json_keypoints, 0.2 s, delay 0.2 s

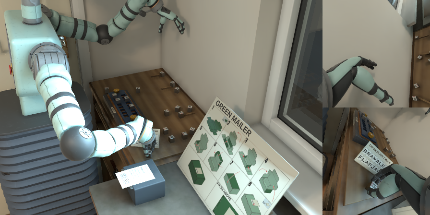R 331 -314 37, -1 0 -100, 69 72 0, 18, tips 13 23 105, 20 54 106, 5 54 106. L 597 75 335, 18 13 -98, -81 58 -7, 81, tips 12 10 103, 20 -89 104, 5 -89 105. Base. Camera -42 -1314 933, 33 77 -55, 92 -39 0
{"right": {"points": [331.6, -314.4, 156.9, 317.7, -328.2, 37.0, 344.0, -300.5, 36.8], "thumb": [13.0, 23.3, 104.7], "index": [20.0, 53.8, 105.6], "middle": [5.5, 54.4, 105.8]}, "left": {"points": [576.0, 60.0, 451.8, 556.3, 104.2, 331.0, 638.1, 46.1, 338.3], "thumb": [12.4, 10.0, 103.4], "index": [20.2, -88.7, 104.5], "middle": [5.1, -89.2, 105.4]}, "base": [0.0, 0.0, 0.000]}

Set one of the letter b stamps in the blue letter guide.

{"right": {"points": [331.8, -313.8, 156.4, 324.0, -321.4, 36.4, 338.1, -306.6, 36.3], "thumb": [13.3, 34.3, 102.0], "index": [19.2, 47.8, 104.5], "middle": [5.1, 48.4, 103.7]}, "left": {"points": [575.6, 60.1, 452.0, 556.0, 104.1, 331.1, 637.8, 46.0, 338.5], "thumb": [12.5, 10.1, 103.7], "index": [20.3, -88.9, 104.5], "middle": [5.1, -90.0, 105.3]}, "base": [0.0, 0.1, 0.000]}
